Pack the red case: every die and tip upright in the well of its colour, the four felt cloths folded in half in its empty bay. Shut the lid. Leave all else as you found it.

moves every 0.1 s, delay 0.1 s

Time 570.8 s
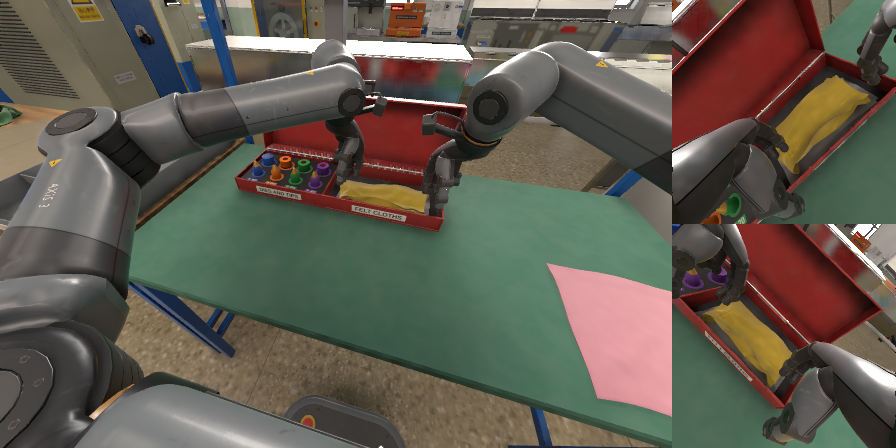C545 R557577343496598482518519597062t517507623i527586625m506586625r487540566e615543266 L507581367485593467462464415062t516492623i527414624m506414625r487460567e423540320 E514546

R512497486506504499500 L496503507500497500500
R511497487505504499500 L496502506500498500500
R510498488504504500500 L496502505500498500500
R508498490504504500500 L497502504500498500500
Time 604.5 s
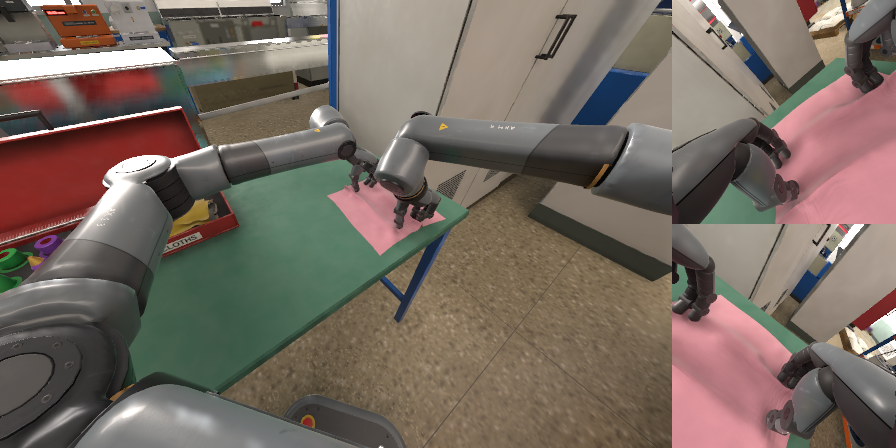C545 R548602352499600502584500554041t517518624i526575625m506576624r487540566e594533285 L522603388500600501415501447030t517475623i526426625m506432624r487459565e428557323 E514546

R499501501496499505500 L498501500
R500500501496500507500t499501500 L498499501500500500500i500504500m500501500
R500500501496500506500 L499498501
R500501500497500505500 L501497501
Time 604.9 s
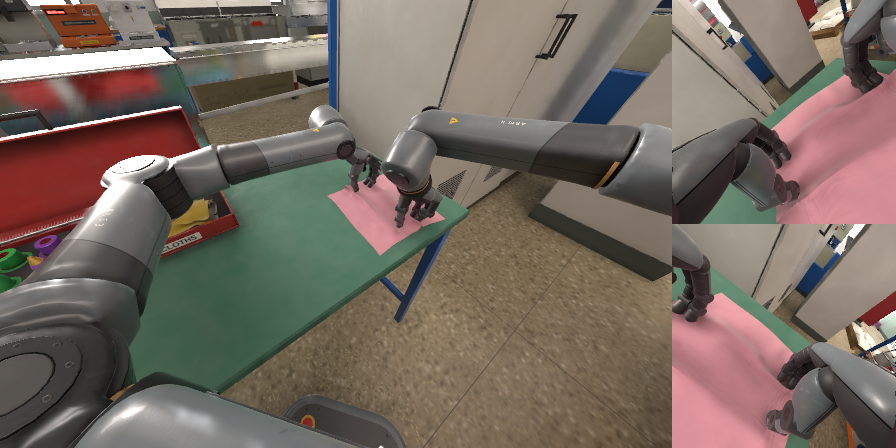C545 R548601352492600496584509554040t517518624i526575625m506574624r487540566e596533283 L522603388500600501415501447029t517477624i526431625m506432625r487459565e427557322 E514546

R499501500498500503500 Lt499502500i500497500m500496500r500501502
Ri500501500m500499500 Lt500505500i501494500m500493500
R499502499 L501500500m500493500
Lt500503500
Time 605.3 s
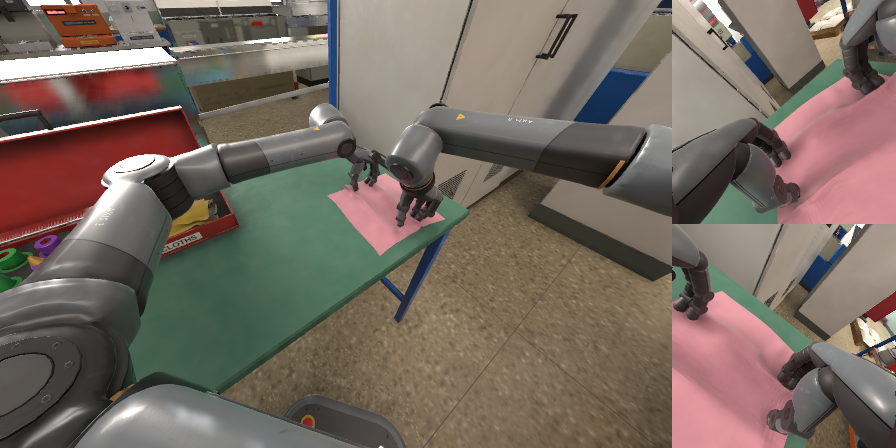C545 R548601352490599495583511554040t517518624i526575625m506574625r487541566e597534283 L522602388500600501415501447039t517481624i526425625m506426625r487460567e428557323 E514546

L500500500
R500500500500500500500m500499500 L500500500
hold
Rm500500501
Rm500501500
hold
Rm500501500
Lt499507500i501490500m500490500
hold
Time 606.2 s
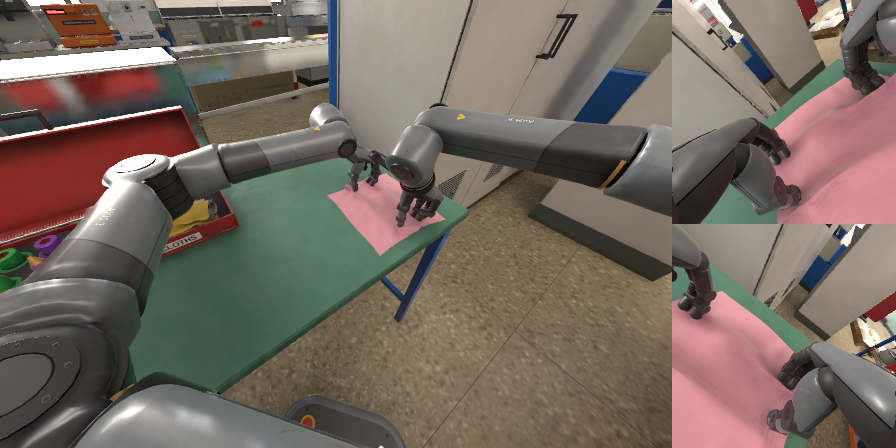C545 R548601352490599495583511554040t517518624i526575625m506574625r487541566e597534283 L522602388500600501415501447043t517483624i526423625m506423625r487460567e428557323 E514546

Rm500501500
hold
hold
hold
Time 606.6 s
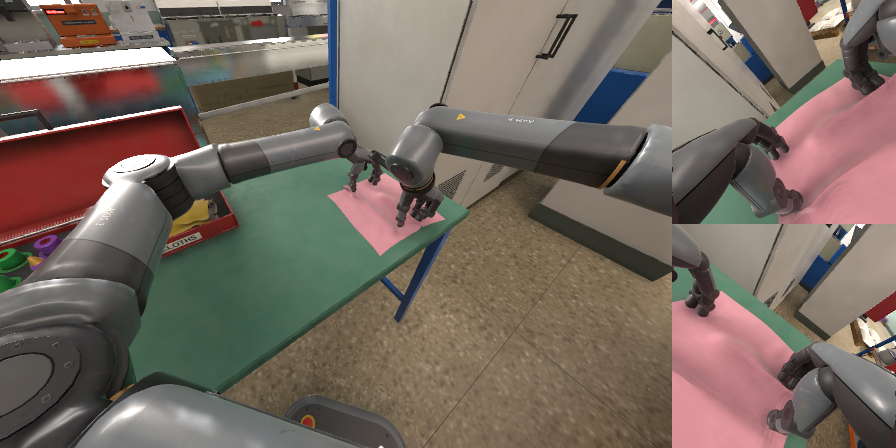C545 R548601352490599495583511554040t517518624i526575625m506575625r487541566e597534283 L522602388500600501415501447056t516488624i527415625m506415625r487460567e428557323 E514546

Rm500502500
Ri500499500
hold
Rm500501501
hold
hold
Rt498488500m500499500
Rt498486500
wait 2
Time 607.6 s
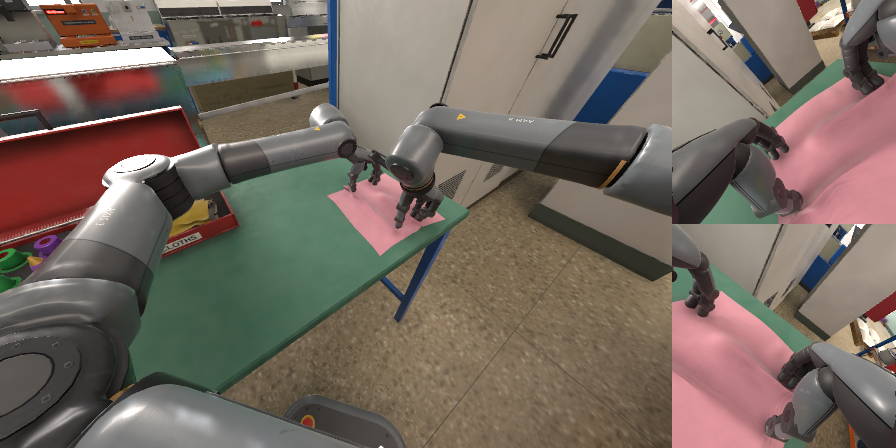C545 R548601352490599495583511554052t515506624i526575625m506575625r487541566e597534283 L522602388500600501415501447056t516488624i527415625m506415625r487460567e428557323 E514546

hold
Rt500499500
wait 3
R500501499501500499500
R499503499502500497500 L501501500
R499504498503500495500 L501503500
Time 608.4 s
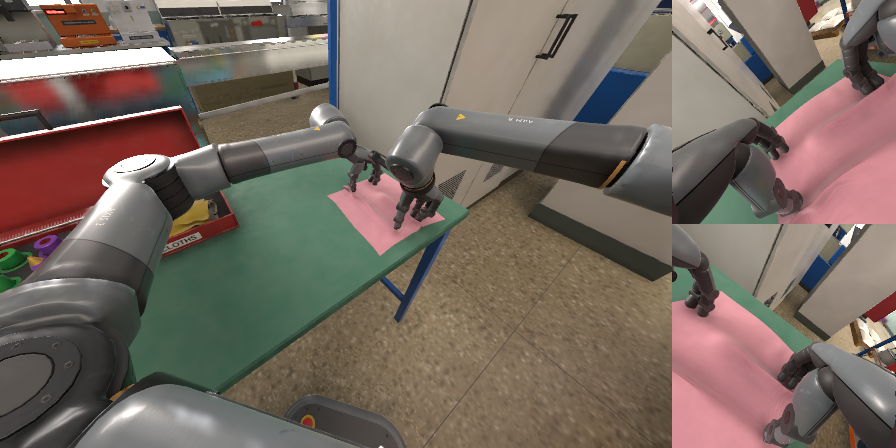C545 R548601352492600497583509554054t515504624i526574625m506575624r487541566e597533283 L522603388500600501415501447056t516488624i527415625m506415625r487460567e428557323 E514546

R499504498504500494500 L501506500
R499504499503500494500 L500507500
R499504499503501496500 L500508500
R500503499502501497500
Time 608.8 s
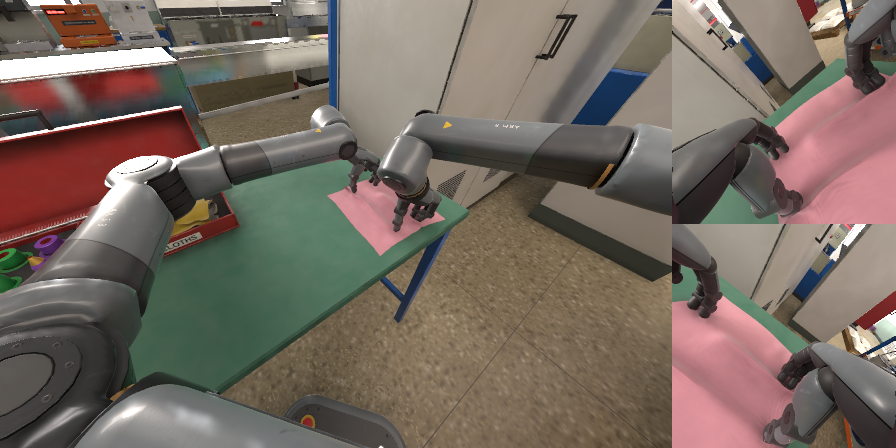C545 R548602353499600501584500555054t515504624i526574625m506575624r487541566e595533285 L523603388500600502415501447056t516488623i527415625m506415625r487460567e429557323 E514546

R500503500 L499507500
R500504501 L499506500
hold
hold
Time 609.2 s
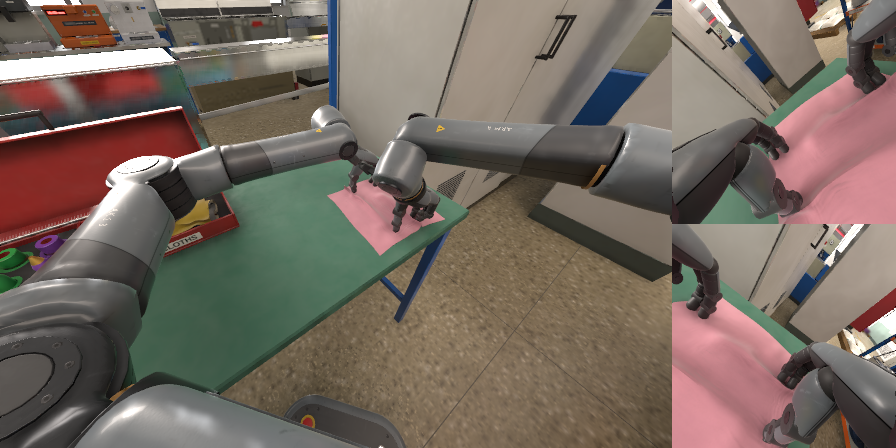C545 R548602352501600503584498554054t515504624i526574625m506575625r487541566e594532285 L523603388500600502415501447057t516488623i527415625m506415625r487460567e429557323 E514546

hold
Lt502487500i499513500m500512500
Lm500511500
Lt502487500i499513500m500511500
Lt503480499m500508500
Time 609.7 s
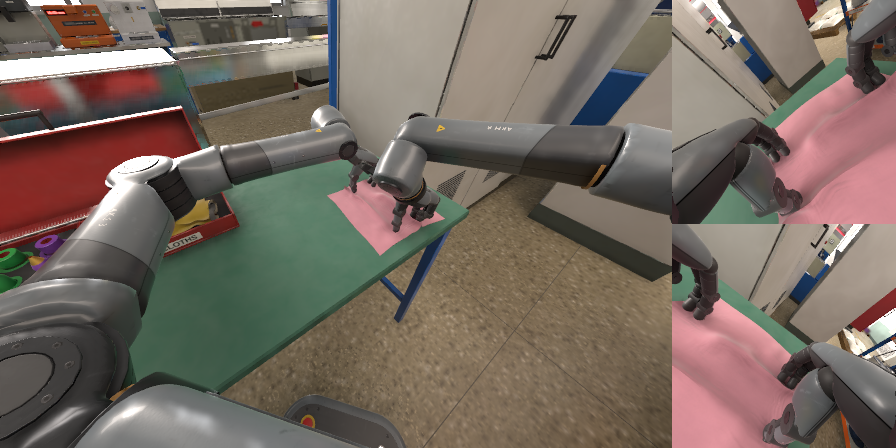C545 R548602353501600503584498554054t515504624i526574625m506575625r487541566e594533285 L523603388500600502415500447045t516486624i526425625m506424625r487460567e429557323 E514546

Lt505472497
R501505501 Lt505473496
hold
hold
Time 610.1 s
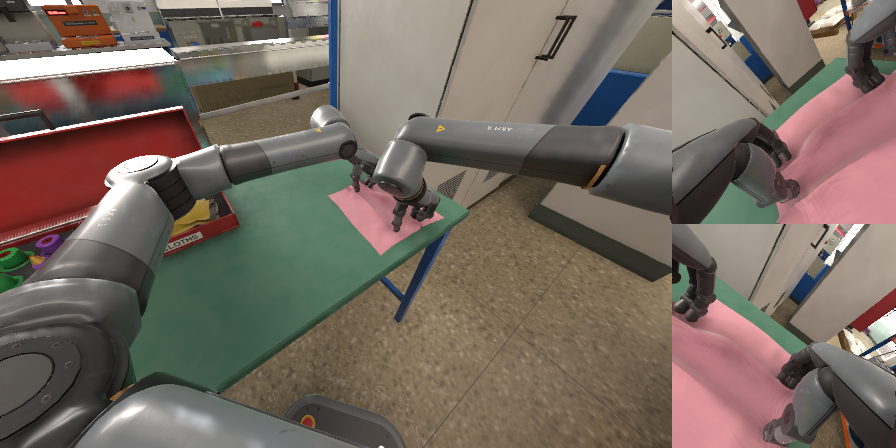C545 R548602353501600503584498554054t514504624i526574625m506575625r487540566e594533285 L523603388500600502415501447017t520464623i526431625m506430625r487460567e429557323 E514546

hold
L500505500
Lt500499500
hold
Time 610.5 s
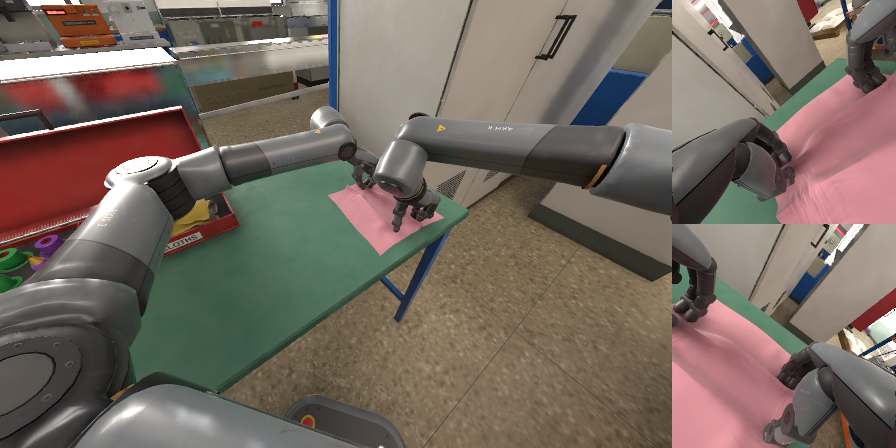C545 R548602352501600503584498554054t515504624i526574625m506574624r487541566e594533285 L523603388501600502415502447009t521457620i525433624m506432624r487460567e428557323 E514546

Rt501509500i499492500m500493500
Rt503521500i499491500m500490500
Ri499491500
R500505500t503518500
Lm500499500
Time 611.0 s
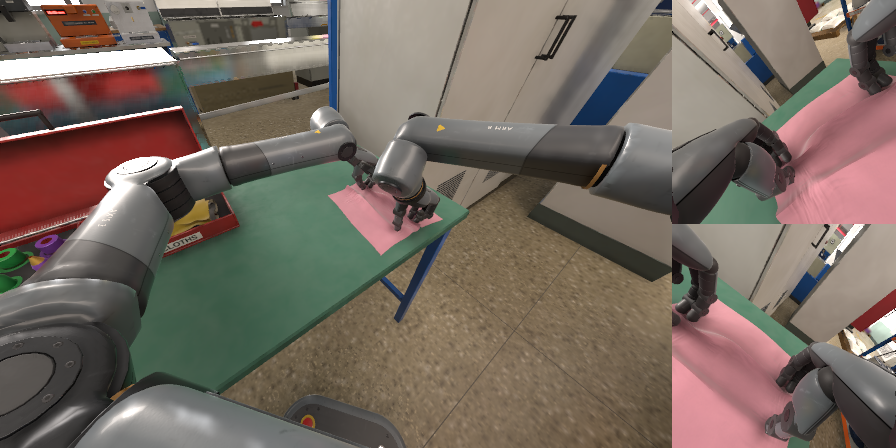C545 R547602352500600502584498554036t515512624i525565625m506565625r487540566e594532285 L523603389501600502415502447009t521457620i525432625m506431624r487460567e428558323 E514546

Li500499500
hold
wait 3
R504504503499500501500 L501504501498500502500
R505503503497500503500 L502504501497500505500
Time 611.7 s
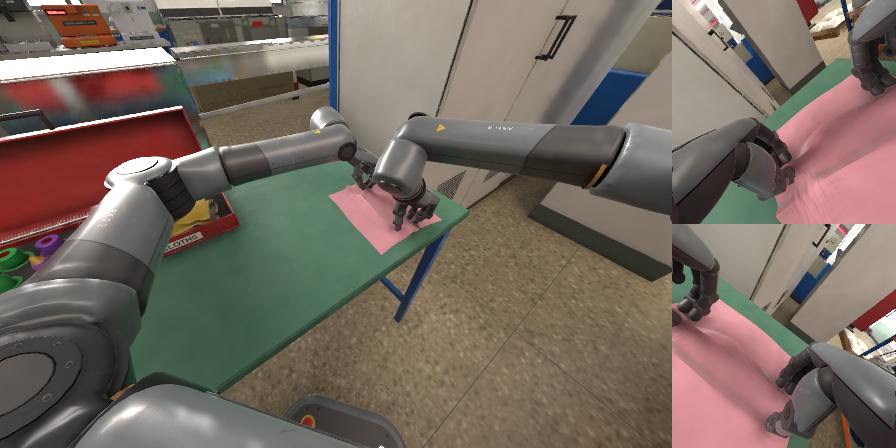C545 R547602352499600501584500555032t516516624i525564625m506564624r487541566e595533285 L523603389500600501416501447009t521457620i525432624m506431624r487460567e429557323 E514546

R505503503496500506500 L503503501495500507500
R503502502495500507500 L502503501494500508500
R503502502496500506500 L502504501495500507500
R504503503497501504500 L503504501497500505500
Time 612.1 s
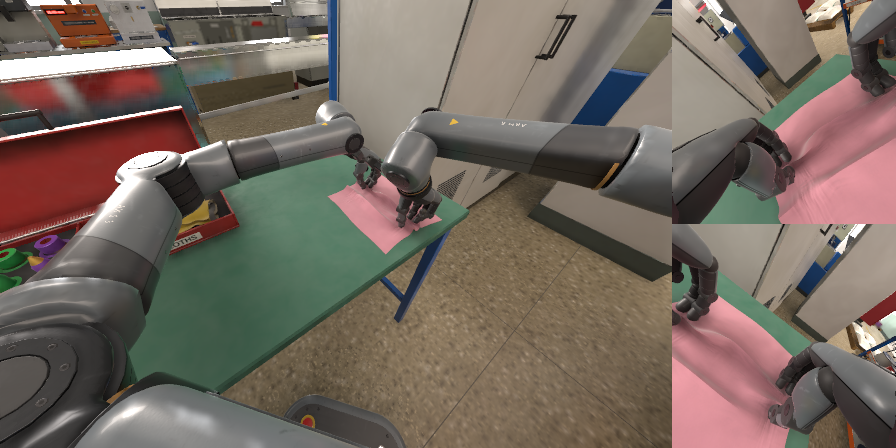C545 R548601352490599495583511555021t518525624i525562624m506563624r487541566e597534283 L523603389491599495416490447008t521457620i525433624m506432624r487460567e435555325 E514546

R506504504 L503504501498501503500
R508504505499500501500 L504505502499501502500
R510504506 L505505502
R511504507 L506504503
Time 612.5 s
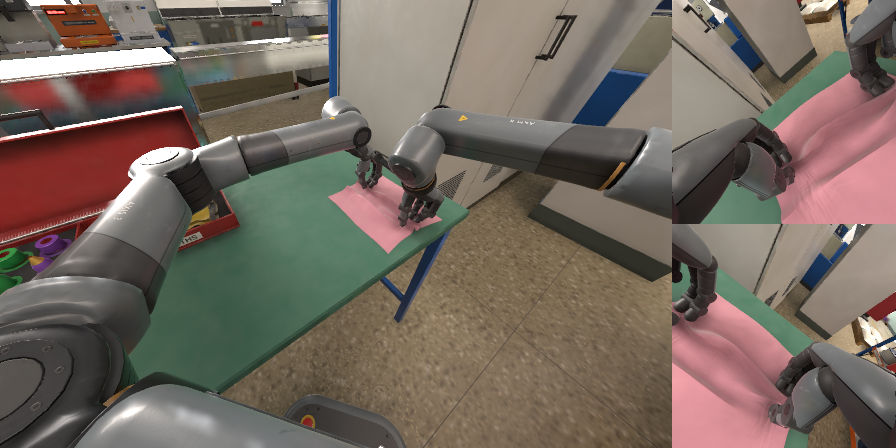C545 R550602354488599494583513554019t518525624i525560623m506562623r487541566e598535283 L524603389488599494416487447007t521457620i525435623m506433624r487460567e438555326 E514546

R511504508 L507504504
R511504508 L506505504
R511505507 L506505503
R510505506 L506505503
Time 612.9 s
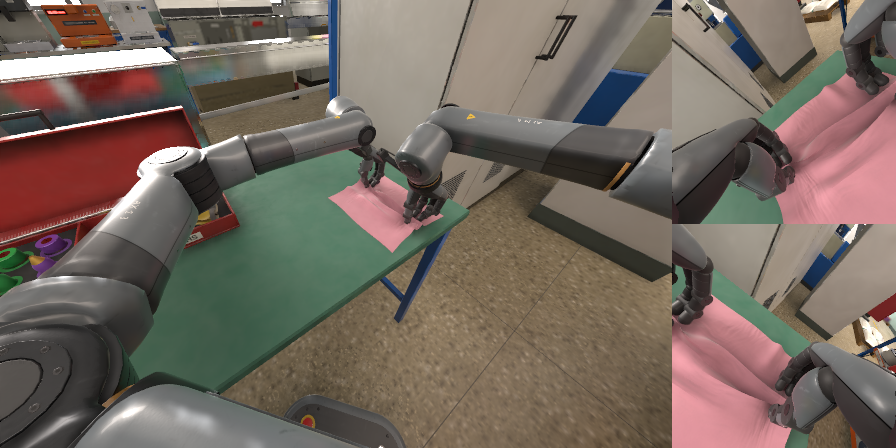C545 R553602356488599494583513554019t518525624i525559623m506561623r487541566e599535282 L526603391488599494416487447006t521457621i525436623m506433623r487460567e441555326 E514546

R509505505 L505505503
hold
hold
hold
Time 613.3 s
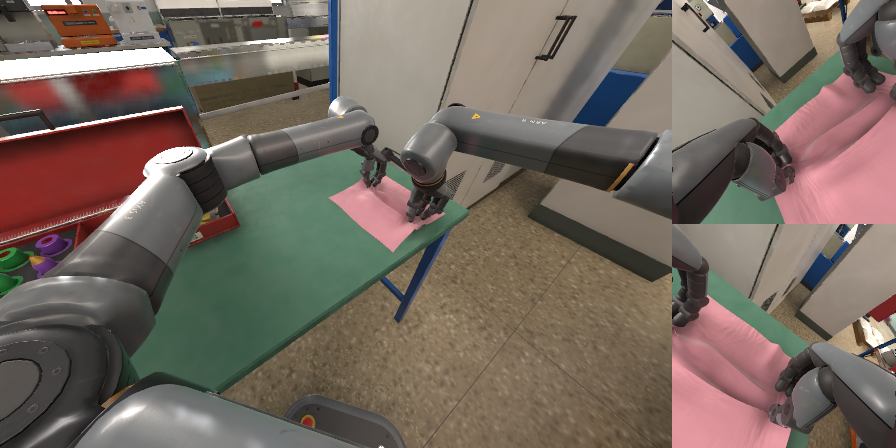C545 R555602357488599494583513554018t518525624i525558623m506560623r487541566e600535282 L527603391488599494416487447006t521457621i525437623m506433623r487460567e442555326 E514546

hold
R504502502 L502502501
R504500502 L502500501
R503500502 L502500501
hold
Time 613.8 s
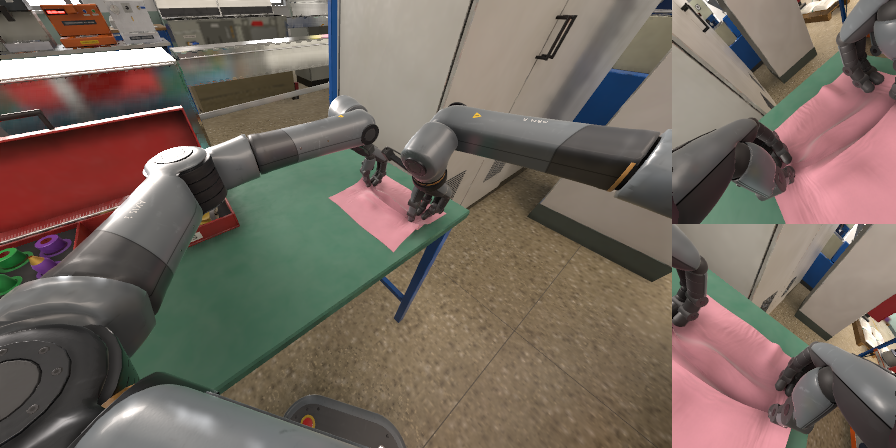C545 R555602357488599494583513554019t518525624i525560623m506562623r487541566e599535282 L527603391488599494416487447007t521457621i525434624m506432624r487460567e442555326 E514546

hold
R501499501t499499500i501509501m500508501 L500499500t496517503i500498501m500501501
R500497501t499494500i502517501m500515501 L500496500t496523503i501492501m500495501
R498493500i502518500m500516500 L499493499t496522502i501490500m500493500
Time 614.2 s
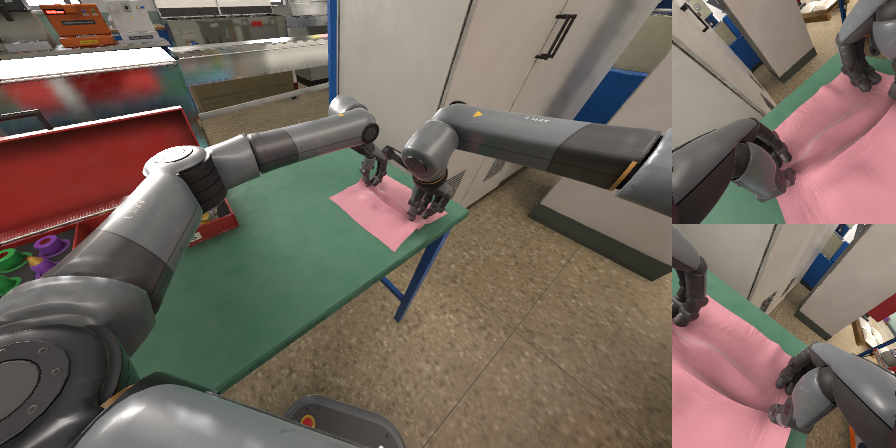C545 R555601357488599494583513554034t517522624i526572625m506573625r487541566e599535281 L527602391488599494416486447028t518473623i526429625m506429625r487460567e442554326 E514546

R496490497t500495500i501511500m500508500 L496490498i501494500
R491490493i500501500m500501500 L491489495m500497500
R487491491500500501500i500497500m500497500 L487490492499499501500
R484491489t500499500i500496500 L485491490
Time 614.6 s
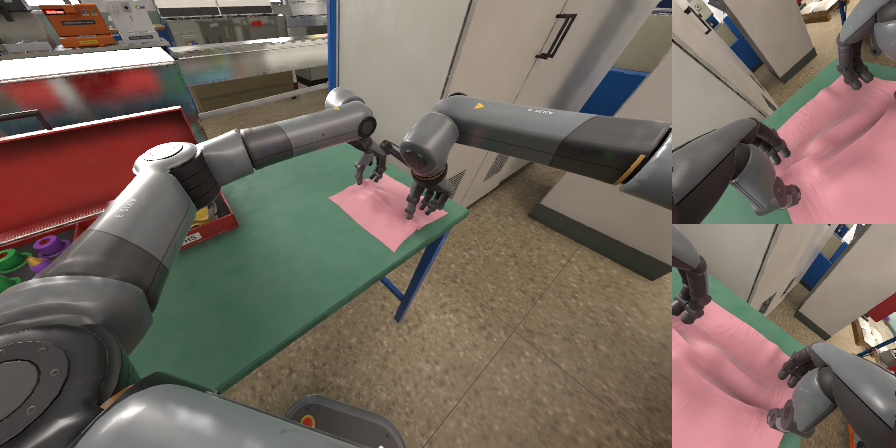C545 R552597355488599494583514554042t517519624i526577625m506577624r487541566e599533281 L524598389487599493416486447040t516481623i526424625m506425625r487460567e438553325 E514546

R483491488499500501500 L484491489499500501500
R482493488 L483494488
R483495488 L483497488
R482498487 L482500489
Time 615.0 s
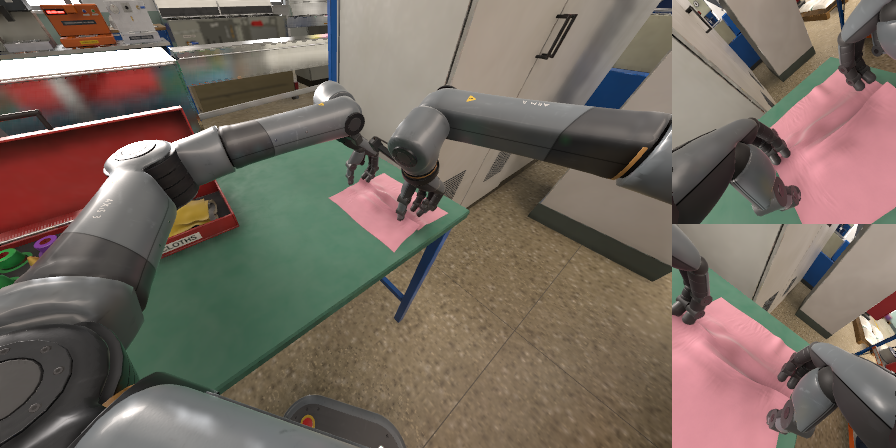C545 R545594350487599493583515554040t517518624i526575625m506575624r487541566e597531282 L517595384487599493417485447040t516482623i526425625m506425625r487460567e429551323 E514546

R481500487 L481501488499500501500
R481502487499500501500 L482501488
R482502488 L482502488
R481502488 L482502488e479495490
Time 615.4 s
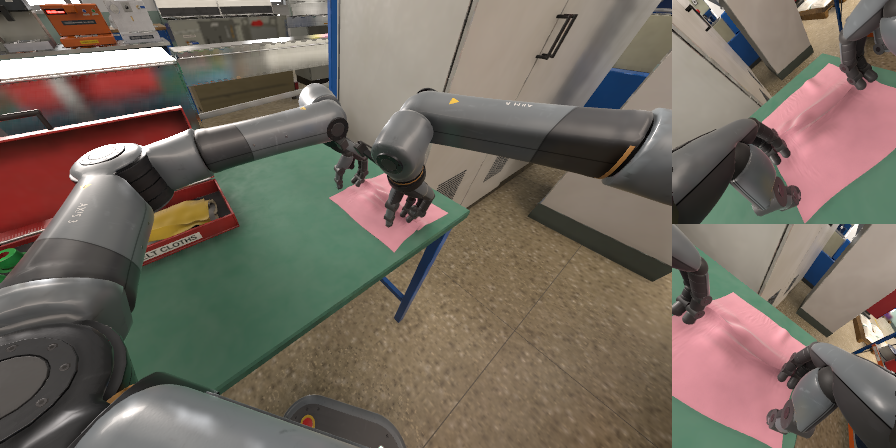C545 R535594344486599493583516554040t517518624i526575625m506575624r487541566e594531284 L508596378486599492417484447040t516482623i526425625m506425625r487460567e420551320 E514546

R481502488 L482503488
R482505488500500501500 L482504489500500501500
R485507489 L485507491
R489510492 L489509493
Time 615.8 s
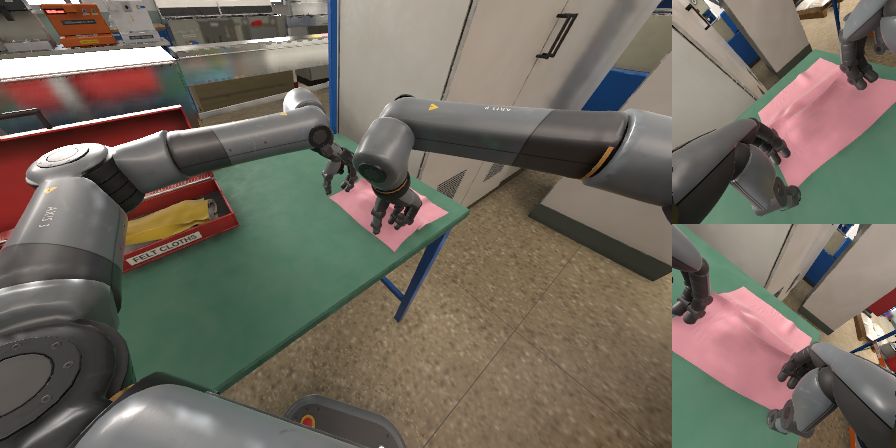C545 R528596339485599493583516554040t517518624i526575625m506575624r487541566e591531286 L501598374485599492417484447040t516482623i526425625m506425625r487460567e413550316 E514546

R493511495 L492510495
R496509497 L495509497
R497506498 L498507499
R498504499 L499504500
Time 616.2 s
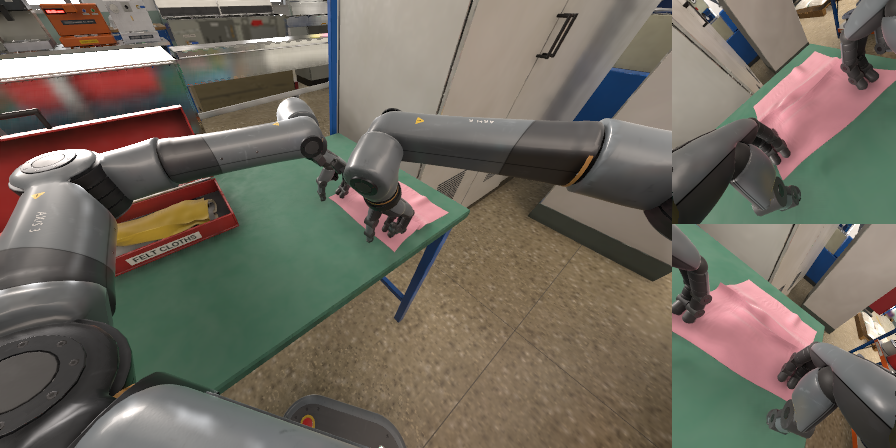C545 R526600338485599493583517554040t517518624i526575625m506575624r487541566e590533287 L499601373485599492417483447040t516482623i526425625m506425625r487460567e410551314 E514546

L500502500
hold
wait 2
R499500499 L499500499
R497501498 L498501497
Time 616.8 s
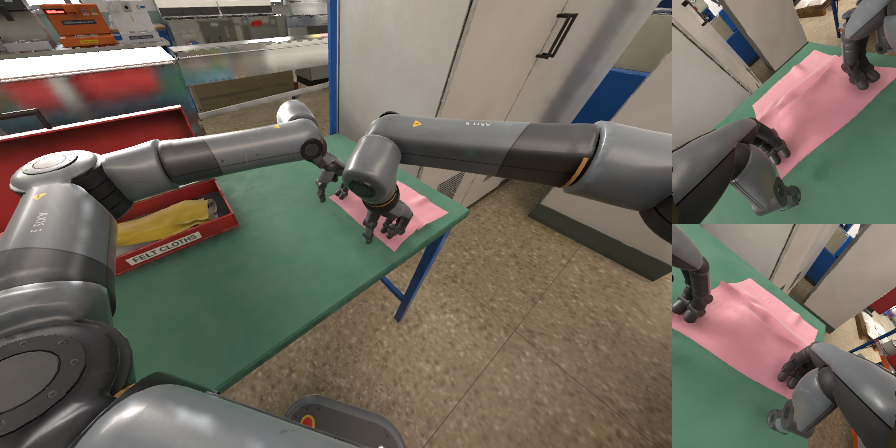C545 R526600338485599493583517554040t517518624i526575625m506575624r487541566e589533288 L499601373485599492417483447040t516482623i526425625m506425625r487460567e410551314 E514546

R497501498 L498502497
R498502499 L498503498i500501500
R499503499 L499504499
hold
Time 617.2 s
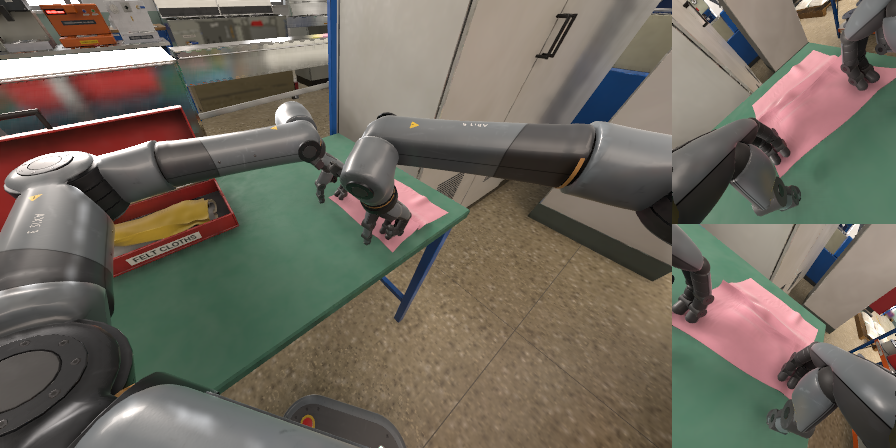C545 R525600338485599493583516554041t517518624i526576625m506575624r487541566e589533288 L498602373486599493417484447041t516482623i526424625m506425625r487460567e409551314 E514546

L500503499i500502500
Ri500498500 Li500502500
Li500503500
hold
L499503499
R499502499 Li500503499
R497502498i500497501m500500501 L497503498
R495502497 L496503497
R493502495i500496500 L494503496
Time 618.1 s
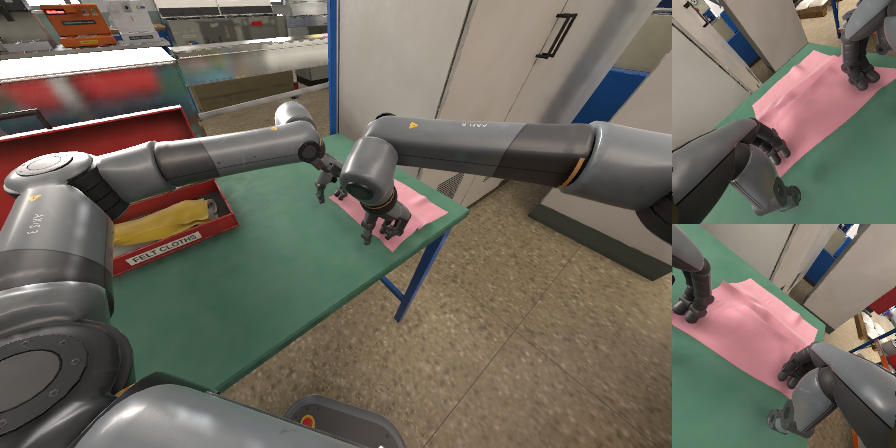C545 R525600337486599493583516554042t517518624i526577625m506576625r487541566e588533288 L498602372486599493417484447040t516482623i526426624m506424625r487460567e408551313 E514546

R491503494m500499500 L493503495i500499501m500502500
R489502493i499494499 L492502495
R488501493m500498499 L491502495
R489501493i500501500m500497500 L490503495m500503500
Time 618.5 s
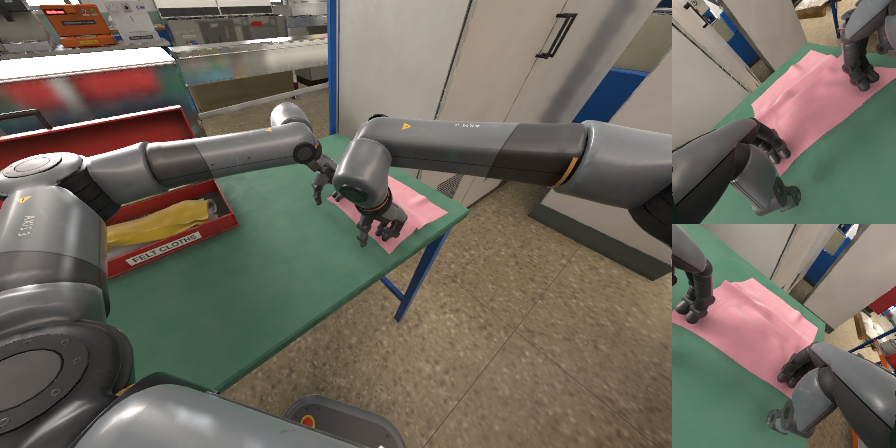C545 R521600335486599493583516554040t517518624i526573625m506577625r487541566e586533289 L495601371486599493417484447041t516482623i526424625m506424625r487460567e406550312 E514546

R490501493i500503500m500497500 L491503495m500501500
R491500494m500497500 L492503495i500504499m500500499
R492500495 L493502496m500499500
R493501496m500498499 L494502496i500505499
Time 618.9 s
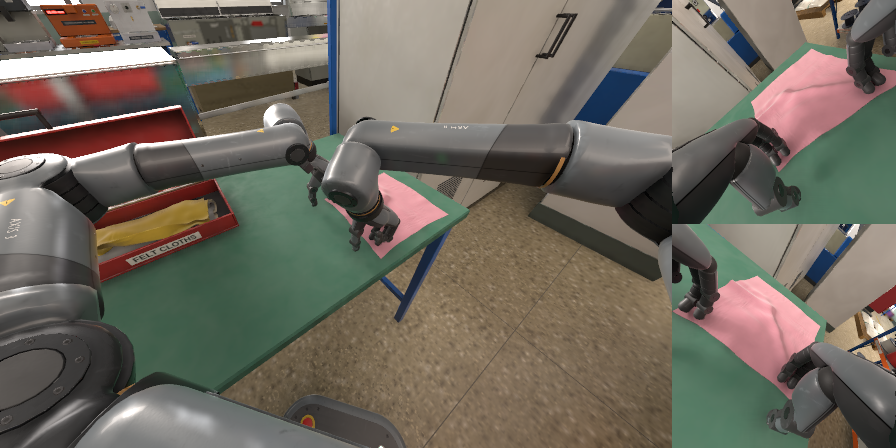C545 R518600332485599493583516554040t517518624i526575625m506575625r487541566e584533290 L492601369486599493417484447041t516482623i526423625m506426624r487460567e403549309 E514546

R495501497 L496501497
L497501499i500504500
Rm500502500 L499501500
Ri500498500
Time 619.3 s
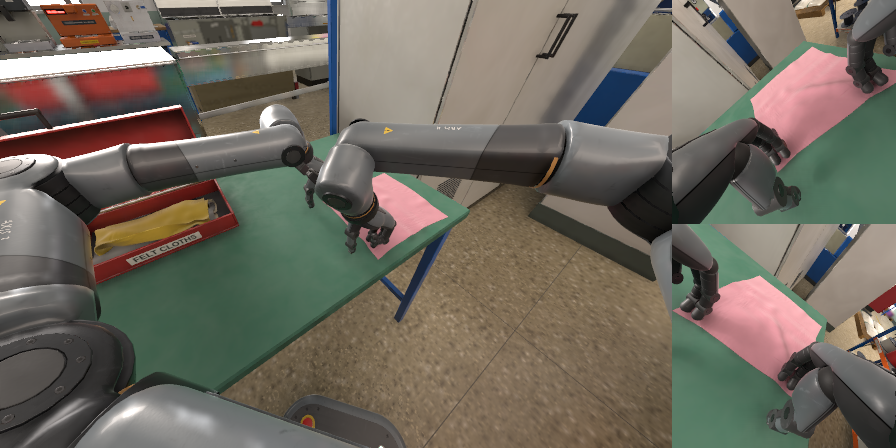C545 R516600332485599493583516554041t517518624i526577625m506574624r487541566e583533291 L491602368486599492417484447039t516482623i526427624m506425625r487460567e402549309 E514546

Ri500497500
Li500500501
Li500499500
R500499500 L499500500
R500496500i500497499 L499497500
R500496500 L500496500i500499500
